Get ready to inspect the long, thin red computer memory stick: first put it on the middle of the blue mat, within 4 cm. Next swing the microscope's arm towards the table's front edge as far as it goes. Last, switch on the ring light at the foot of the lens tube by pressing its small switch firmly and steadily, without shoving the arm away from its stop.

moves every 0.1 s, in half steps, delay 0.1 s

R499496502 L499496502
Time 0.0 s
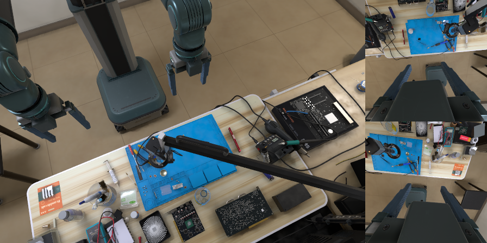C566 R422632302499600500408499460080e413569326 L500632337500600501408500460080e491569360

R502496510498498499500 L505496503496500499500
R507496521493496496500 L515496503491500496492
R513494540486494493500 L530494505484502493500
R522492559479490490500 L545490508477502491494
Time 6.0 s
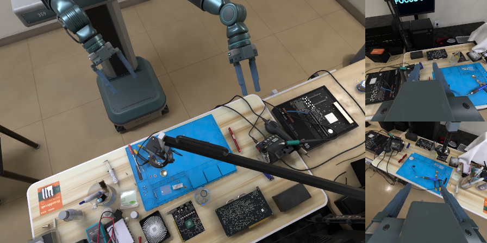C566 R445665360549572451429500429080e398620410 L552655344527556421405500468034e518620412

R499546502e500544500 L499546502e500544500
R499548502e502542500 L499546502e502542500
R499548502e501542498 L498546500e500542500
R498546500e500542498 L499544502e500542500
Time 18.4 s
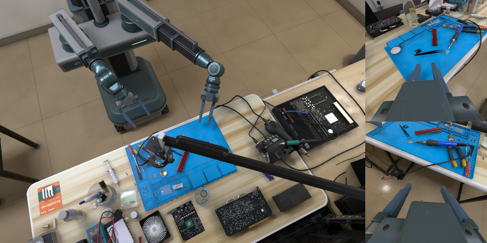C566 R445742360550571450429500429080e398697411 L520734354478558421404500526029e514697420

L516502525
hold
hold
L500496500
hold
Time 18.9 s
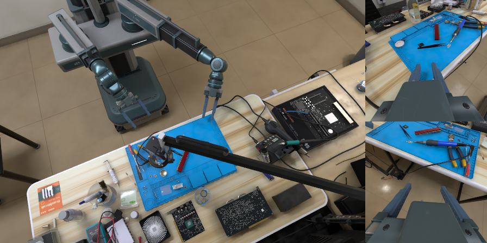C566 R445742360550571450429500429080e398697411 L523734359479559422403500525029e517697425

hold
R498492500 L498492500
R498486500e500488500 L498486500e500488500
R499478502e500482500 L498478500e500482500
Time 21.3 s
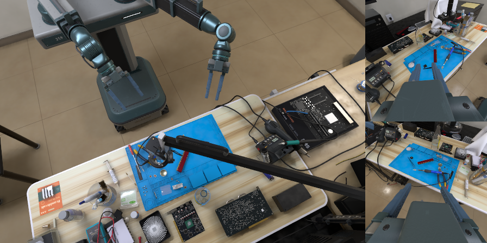C566 R445694360551569449429500429080e397652412 L523687359479557421403500525029e517652426

R500448500e500456500 L499448502e500456502
R498446500e500458500 L499446502e500458502
R499446502e499458502 L499446502e500458502
R499446502e499458502 L498446500e500458500
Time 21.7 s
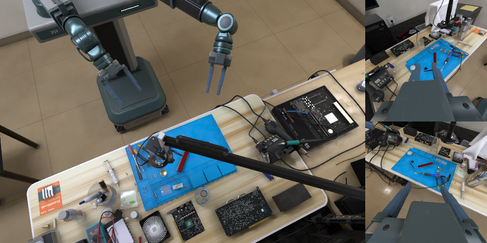C566 R445684360551569449429500429080e397642412 L523677359479557421403500525029e517642426

R498446500e500456500 L498446500e500456500
R498446500e498458500 L498448500e500458500
R498448500e500458500 L499448502e500458500
R499448502e500456500 L499448502e500456500
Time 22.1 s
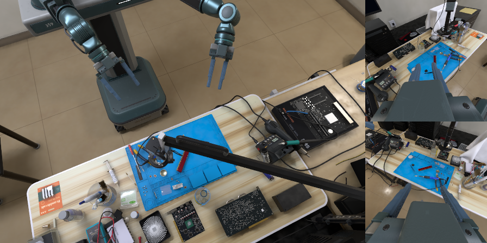C566 R445674360551569449429500429080e397632412 L523667358479557421403500525029e517632426

R499448502e500458502 L499448502e500458502
R499446502e499458502 L498446500e500458502
R498446500e498456500 L498446500e500456502
R498448500e500456500 L499448502e500456500
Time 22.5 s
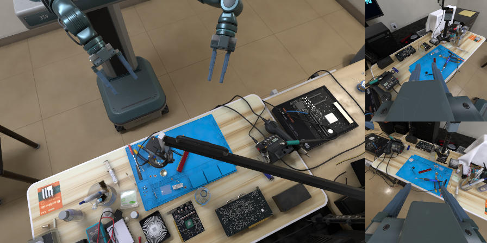C566 R445664360551569449429500429080e397622412 L523657359479557421403500525029e518622426

R499448502e500458500 L499448502e500458502
R499448502e500456502 L498448500e500456500
R499448502e498458500 L498448500e500458500
R498448500e500458500 L497448503e500458500
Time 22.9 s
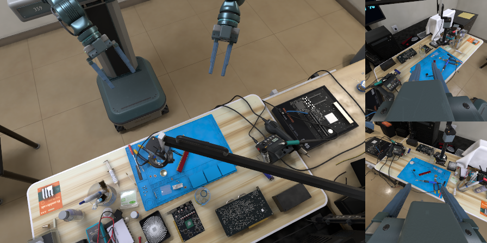C566 R445654360551569449429500429080e397612412 L523647358479557421403500525029e518612426

R498450500e500458500 L497450503e500458500
R497456503e501458498 L499456502e500458498
R499464502e503460497 L498464500e501460496
R498472500e501472498 L498472500e500472498
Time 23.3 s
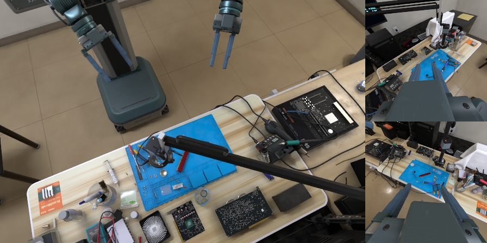C566 R445645360550570450429500429080e397602411 L523638359479559422403500525029e517602426

R498480500e500482500 L498480500e500482500
R499486502e500490500 L499486502e500490500
hold
hold
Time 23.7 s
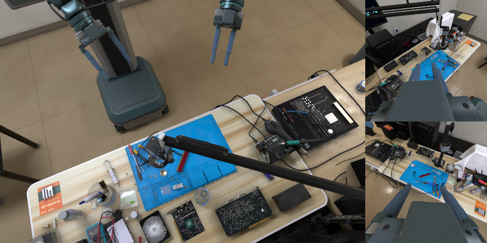C566 R445642360550571450429500429080e398597411 L523634359480559422403500525029e517597425

hold
R498494500 L498492500
R496482501e500486500 L498482500e500486500
R497468503e498470500 L497466503e500470500
R499452502e499460502 L497452503e500460502
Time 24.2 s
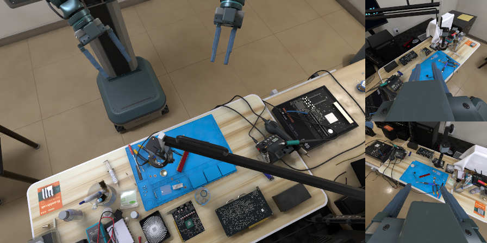C566 R445640360550571450429500429080e398596411 L523632358479559422403500525029e517596425

R499442502e497456505 L499442502e501456504
R499442502e495456505 L499440502e503456503
R499446502e499456502 L499446502e500456502
R498446500e498458500 L498446500e500458502
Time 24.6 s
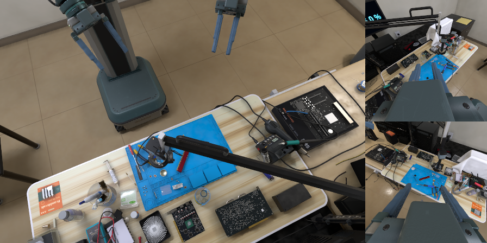C566 R445629360551569449429500429080e397586412 L523621359479557421403500525029e517586426

R498448500e498458500 L498448500e500458500
R497448503e498458500 L497448503e500458502
R497452503e500458500 L497452503e500458500
R499464502e505462495 L499464502e499462496
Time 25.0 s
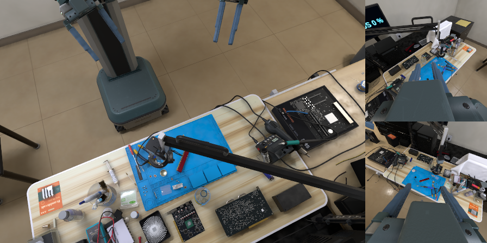C566 R445619360551569449429500429080e397576412 L523611359479557421403500525029e517576426

hold
R498496500
hold
hold
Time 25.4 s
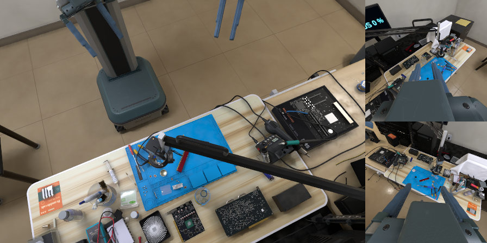C566 R445616360550571450429500429080e398571411 L523609359479559422403500525029e517571425

hold
R506496488500498498500
R514494472498494499495
R527492449497490497500
R537490430497488497491
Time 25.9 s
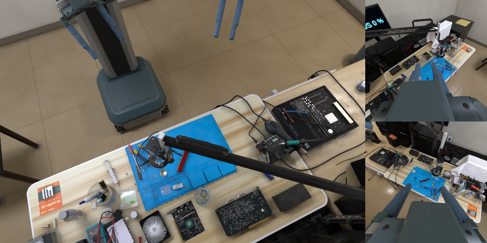C566 R447616357552570451431500428080e399571408 L523609359479559422403500525029e517571425

R543488418497486495500
R546488413495484495487
R546486413495484495500
R546486413497484495497
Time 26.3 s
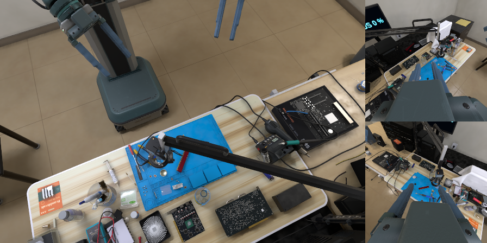C566 R456614339559567455439500421067e406571388 L523609359479559422403500525029e517571425

R546486413497484495500
R546486415497484495496
R544486416497484495500
R544486416497484495496
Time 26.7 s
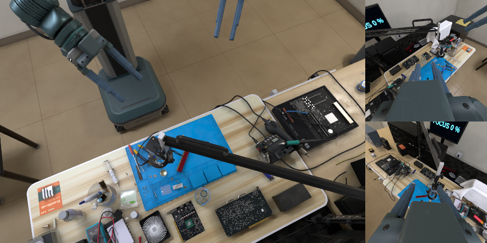C566 R467612320567564461450500414060e413571366 L523609359479559422403500525029e517571425

R549486419497484495500
R554488424497484495495
R563492436500484498500
R570496449500484500495
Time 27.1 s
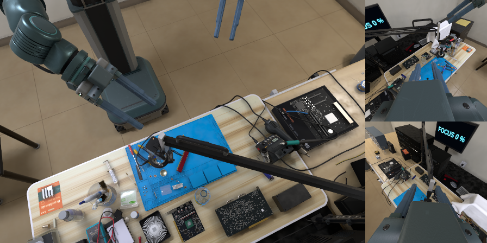C566 R479610301573561469461500408051e421571343 L523609359480559422403500525029e517571425

R575500462500486502500
R575504470501490504496
R570506476501494506500
R563508481502498508500
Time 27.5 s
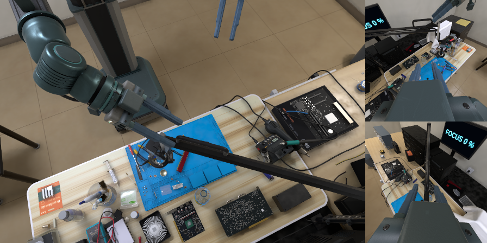C566 R496611292575562477471500404042e436571328 L523609359480559422403500525029e517571425

R552506486501500506500
R540504489501500504500
R525500492
R512498497500500502503
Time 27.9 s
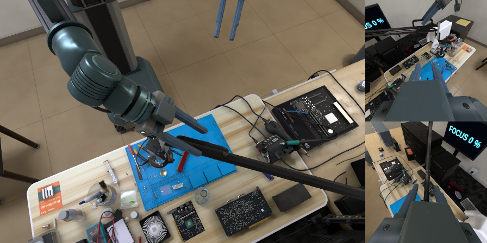C566 R508613288572566479472500404042e449571322 L523609359479559422403500525029e517571425

hold
hold
R499494502500500500467
hold
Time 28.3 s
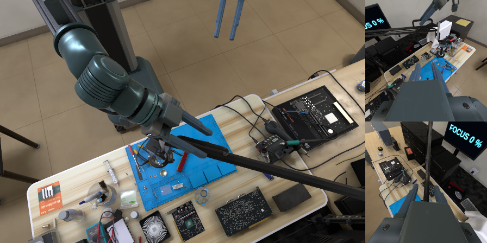C566 R510614287571567479472500404042e451571322 L523609359479559422403500525029e517571425

hold
hold
hold
hold
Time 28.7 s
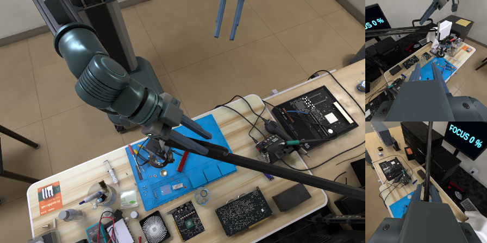C566 R510614287572567479472500404017e451571322 L523609359479559422403500525029e517571425

R499496502500500500497
hold
hold
R499496506500502500506
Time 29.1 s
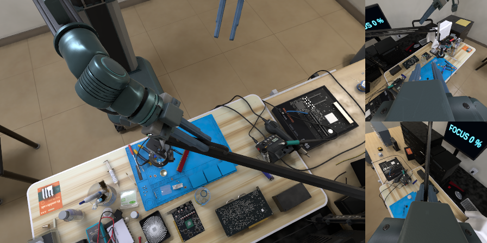C566 R510614287571567479471500404010e451571322 L523609359479559422403500525029e517571425

R501496512
R505496519500504500500
R506496527500506500500
R511496537500508500500
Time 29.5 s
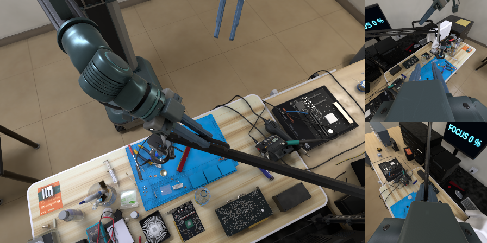C566 R511614290571567477469500405010e452571325 L523609359479559422403500525029e517571425

R512496542500508500500
R515496546500510500500
R517496547500510500500
R517496547500510500500
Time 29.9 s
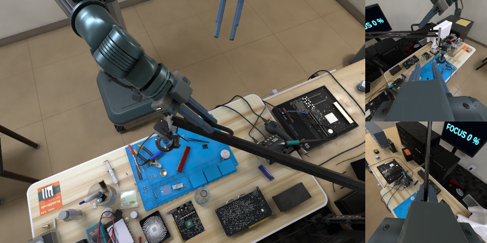C566 R514614299569567472462500408010e455571335 L523609359479559422403500525029e517571425

R519496547500510500500
R519496545500510500500
R518496541500508500500
R514496536500508500500
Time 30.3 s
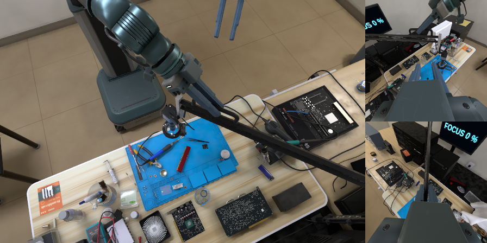C566 R519614309566567466455500411010e460571348 L523609359479559422403500525029e517571425

R511496530502506500500
R507496521
R503496514500502500500 L496496501
R500496508
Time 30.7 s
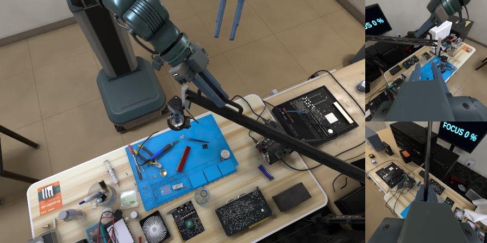C566 R521614314565567463451500413010e463571355 L523609359479559422403500525029e517571425

hold
hold
R497496505
R500496508500500500500
R503496512500502500500
